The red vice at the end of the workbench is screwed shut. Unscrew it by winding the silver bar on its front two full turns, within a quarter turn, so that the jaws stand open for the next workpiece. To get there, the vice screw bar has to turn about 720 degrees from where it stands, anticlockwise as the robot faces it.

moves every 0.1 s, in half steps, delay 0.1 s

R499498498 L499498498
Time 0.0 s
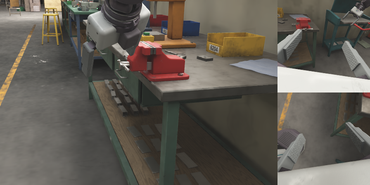C519 R487536401479573565577471557104e498426372 L370516480599507486485513402104e266513433

Re497492484
Re494484455
Re492480434
Re490482428
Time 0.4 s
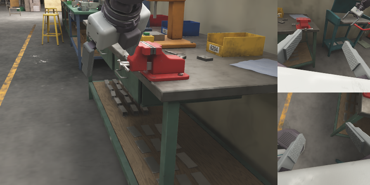C519 R487536401479573565577471557104e497424368 L370516480599507486485513402104e266513433

Re490486425
Re490492425
Re492498424
Re492504424
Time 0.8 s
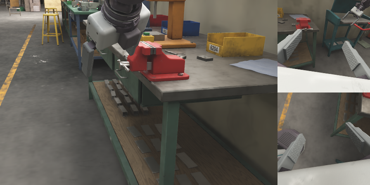C519 R487535401479573565577471557104e495421353 L370516480599507486485513402104e266513433

Re490508425
Re491514427
Re491520427
Re493524428
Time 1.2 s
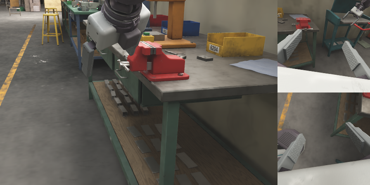C519 R487535401479573565577471557104e493423337 L370516480599507486485513402104e266513433

Re492530431
Re492534434
Re493540435
Re494544440
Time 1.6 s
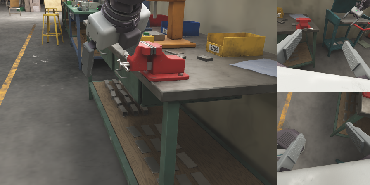C519 R487536401479573565577471557104e492428322 L370516480599507486485513402104e266513433

Re494548443
Re495552444
Re496556449
Re497560453
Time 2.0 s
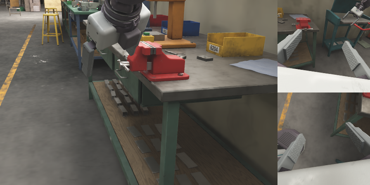C519 R487535401479573565577471557104e490438310 L370516480599507486485513402104e266513433

Re497564459
R499500498500500500460e498564463
R496500511500502500460e509552485
R496500529501506502460
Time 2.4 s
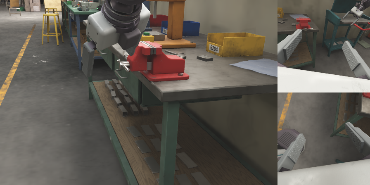C519 R487536401479573565577471557100e489451301 L370516480599507486485513402104e266513433

R493504555504512502460
R493506576505518503460 L499500498
R490506589507524502460
R491506596508528504460
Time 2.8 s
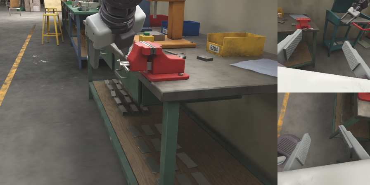C519 R486537413484571569582471549066e496457306 L370516480599507486485513402104e266513433

R491504599509532505460
R492504600511534504460
R492504600511538504460
R490504601512540505466
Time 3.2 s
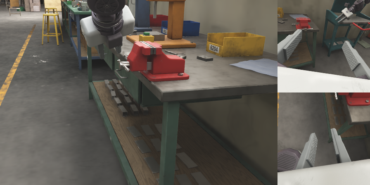C519 R485538434498566575592471528030e508466323 L370516480599507486485513402104e266513433

R491504599512538505500
R492506597512538505500
R492506597511540507500
R491504599509540505500
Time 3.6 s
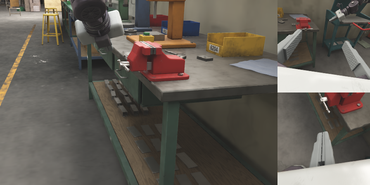C519 R483540454516560578597475500000e515478348 L370516480599507486485513402104e266513433

R489504597511540504500e473544699
R489502597511538504500e453514700
R489500590511536504500e435486691
R488500580508534504500e420456680
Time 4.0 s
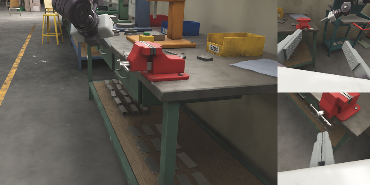C519 R481541474533556576594480474000e511488385 L370516480599507486485513402104e266513433

R490502573508532504500e408416662
R495500569510534502500e389400649 Le504500505
R499496568510538502500e374412633
R497494565508540504500e370442613
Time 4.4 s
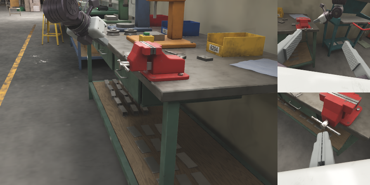C519 R479541490548552571587486452000e494475417 L370516480599507486485513402104e265514433

R496500558509540505500e378468588
R494500549509540505500e387486570
R495500538509540505500e394496557
R496500529509536505500e408500542
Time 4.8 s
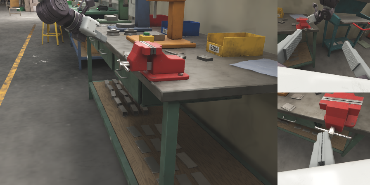C519 R477541503564549559571493430000e470466435 L370516480599507486485513402104e265513433

R496500524509532505500e423510532
R498500517507526505500e443512522
R499500508504518505500e459512516
R501500502
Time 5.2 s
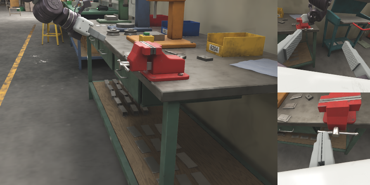C519 R476541508573548548555499417000e454466442 L369516480599507486485513402104e265513433

hold
R502500496500500500500
hold
hold
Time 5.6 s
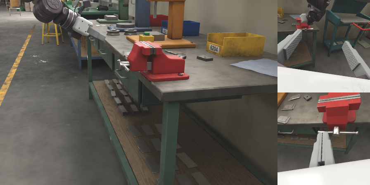C519 R476541508574549547553500415000e452467443 L370516480599507486485513402104e265513433

R506502501
R515510506
R527520514502500499500
R536528522
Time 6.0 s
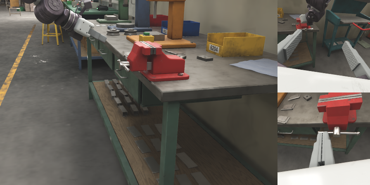C519 R478543510574548546553500415000e452468443 L369516480599507486485513402104e265513433

R540532527502498499500
R540534527502496499500e516542500
R539536528e519550498
R539538528503498497500e517560496
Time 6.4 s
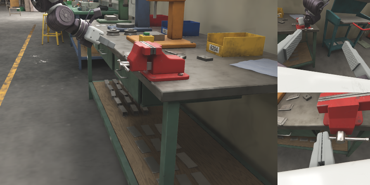C519 R485550515574547547554500416000e454474443 L370516480599507486485513402104e265514433

R534538529e512560495
R531542529502498499500e505560496
R524534526502498499500e497552497
R514528520
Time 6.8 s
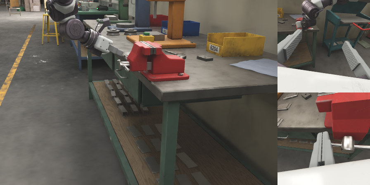C519 R492558522575546548554500416000e457485442 L370516480599507486485513402104e265513432

R506522516
R499526511
R497536505
R494550502e478554495
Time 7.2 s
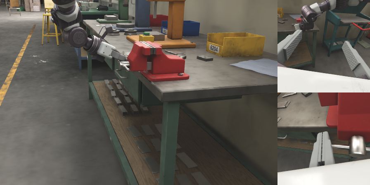C519 R493563526575545549555500416000e454492442 L370516480599507486485513402104e265513433

R498564491
R504572476
R508570460
R513560443
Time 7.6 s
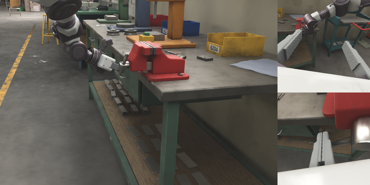C519 R493576524575545549555500416000e451502441 L369516480599507486485513402104e265513433

R518540431
R522524420
R523502418
R526486419500500500500
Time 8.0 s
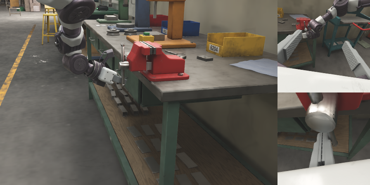C519 R495583512574545550556500417000e461503437 L369516480599507486485513402104e265513432

R525466427
R525450436
R519436451e544460482 L502498496
R514424467
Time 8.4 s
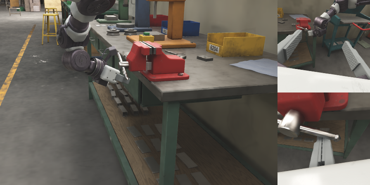C519 R499576498574545550556500417000e474498431 L370516480599507486485513402104e265513433

R510418487
R505418503
R499422521
R492428540
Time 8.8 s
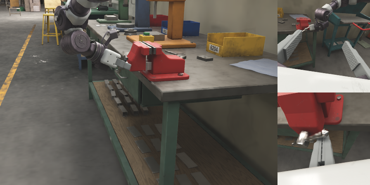C519 R499562497574546549556500417000e479490429 L370516480599507486485513402104e265513433

R483444555
R478460568
R473482574 L497500500
R472500575
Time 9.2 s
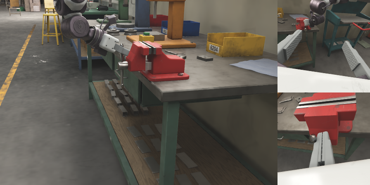C519 R497553508574546549555499417000e475484433 L370516480599507486485513402104e266513433

R471520571
R474540560
R480556545 L500498497
R486568530
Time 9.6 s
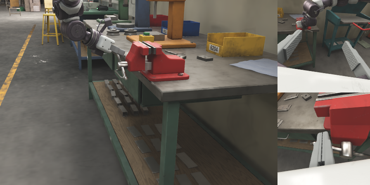C519 R493558523575545549555500417000e462488439 L370516480599507486485513402104e265513433

R492576512
R495578497
R501576476
R507574458
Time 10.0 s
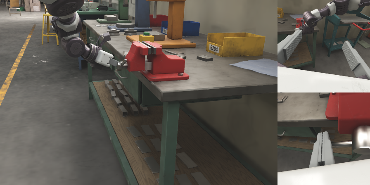C519 R491572525575545549555500417000e453500441 L369516480599507486485513402104e265513433

R513562440e521528485
R518544428e540510483 L502498496
R522522423
R523504418
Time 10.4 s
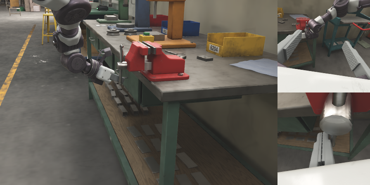C519 R493583515574545550556500417000e458504438 L369516480599507486485513402104e265513433

R528486417
R527468423
R523450437
R519434453
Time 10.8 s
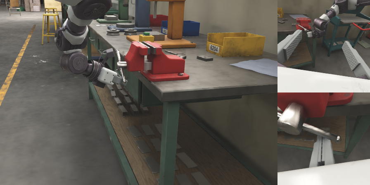C519 R496579500574545550556500417000e472500432 L369516480599507486485513402104e265513433

R514426470
R510422487e513456500
R505422503e500452510
R499420521e489454515
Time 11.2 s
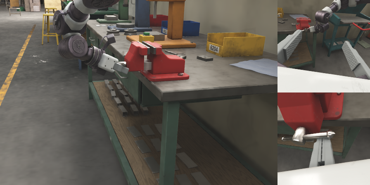C519 R497567496574546550556500417000e479494429 L369516480599507486485513402104e265513432

R492428540
R483444555
R478464568 L500500500
R473484574 L498500501
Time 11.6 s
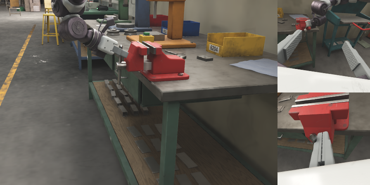C519 R497554503574545549555500417000e476486432 L370516479599507486485513402104e265513433

R472504573
R471522571
R476538556
R482542538
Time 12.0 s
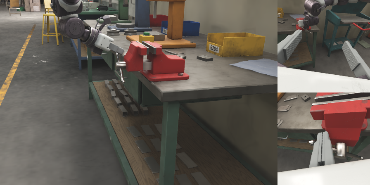C519 R492556519574545549555500417000e465487438 L370516480599507486485513402104e266513433

R491540520
R495534509
R495522504
hold
